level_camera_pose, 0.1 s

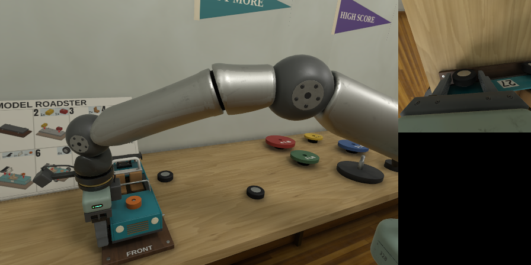R -202 360 412, -4 99 10, -39 -11 91, 64. Base. Camera 1250, 1 31 95, 100 -3 0
R450590353496599510461489591064 B500500500

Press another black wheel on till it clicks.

R449587353
